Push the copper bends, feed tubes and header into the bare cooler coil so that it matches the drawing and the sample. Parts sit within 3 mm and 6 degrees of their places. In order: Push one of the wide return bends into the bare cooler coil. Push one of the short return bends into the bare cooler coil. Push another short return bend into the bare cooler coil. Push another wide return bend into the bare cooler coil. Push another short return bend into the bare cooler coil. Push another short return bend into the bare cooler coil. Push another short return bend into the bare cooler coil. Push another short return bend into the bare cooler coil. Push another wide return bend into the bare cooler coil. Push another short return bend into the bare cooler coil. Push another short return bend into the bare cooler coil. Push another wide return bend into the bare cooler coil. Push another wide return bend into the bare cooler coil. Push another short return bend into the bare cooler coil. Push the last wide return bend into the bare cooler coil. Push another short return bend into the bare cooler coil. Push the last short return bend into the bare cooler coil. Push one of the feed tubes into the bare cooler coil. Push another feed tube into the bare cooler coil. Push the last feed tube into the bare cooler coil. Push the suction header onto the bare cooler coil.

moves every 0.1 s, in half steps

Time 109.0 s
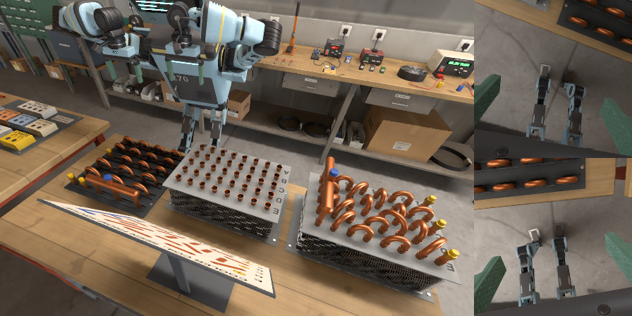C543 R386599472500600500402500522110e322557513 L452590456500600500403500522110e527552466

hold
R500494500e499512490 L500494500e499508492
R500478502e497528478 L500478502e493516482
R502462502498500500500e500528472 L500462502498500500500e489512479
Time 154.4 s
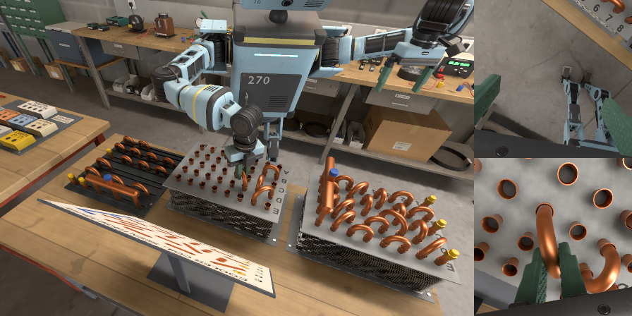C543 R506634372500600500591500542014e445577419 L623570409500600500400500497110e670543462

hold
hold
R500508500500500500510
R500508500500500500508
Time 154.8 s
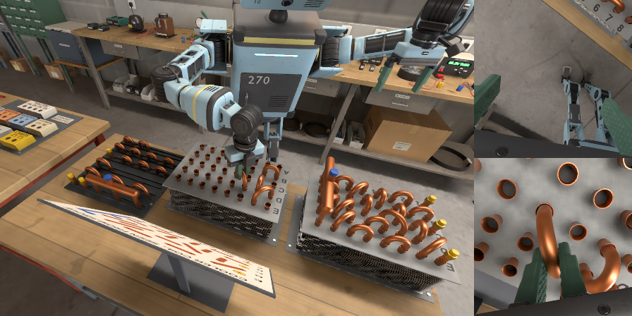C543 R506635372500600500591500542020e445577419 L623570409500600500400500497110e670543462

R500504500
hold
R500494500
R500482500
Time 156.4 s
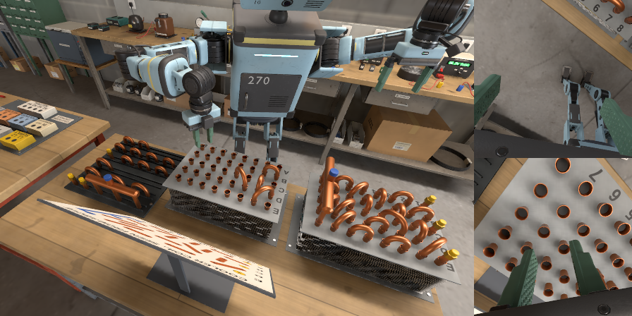C543 R470620398500600499580500560036e409570444 L623570409500600500400500497110e670544462

R414508560502480502500
R414514560502480502500
R414518560500482500500
R416524560500482500500
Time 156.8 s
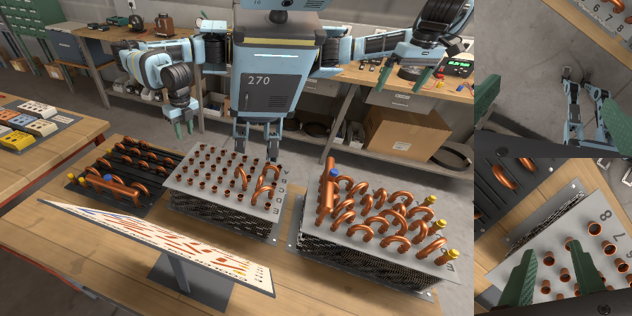C543 R452622411500600499570500571036e397571465 L623570409500600500400500497110e670544462

R418530559500480500500
R420536557502480500500
R420540555502482500500
R422544555500482500500
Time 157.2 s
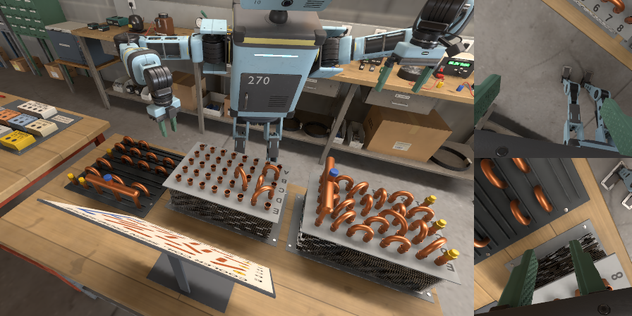C543 R436629423500600500561500580036e392571488 L623570409500600500400500497110e670544462

R422548555500480500500e496496590
R422550555500480502500
R424548553500480502500
R424548555500480500500
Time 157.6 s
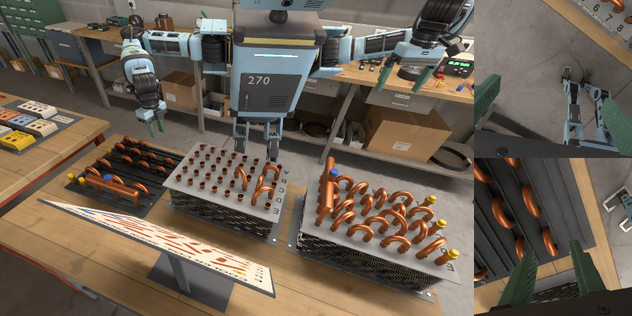C543 R418640436500600500547500589036e392569506 L623570409500600500400500497110e670544462

R422550555500482500500
R422550555500484500500e512492555
R424548553500488500500e511496547
R435546546500492502500e510498537
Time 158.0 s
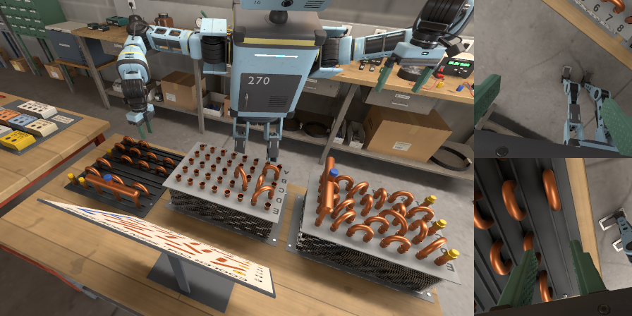C543 R401651448501600500536500593036e394567519 L623570409500600501400500497110e670544462

R447544537500496502500e505496516
R466542524500498500500e502498504
R483530511
R496520504
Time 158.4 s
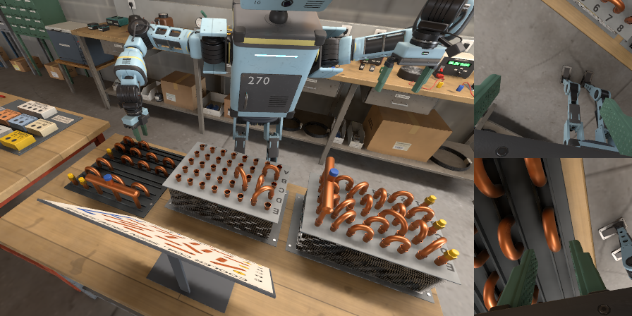C543 R393659454500600500534500594036e395567520 L623570409500600500400500497110e670544462

hold
hold
hold
R500512500
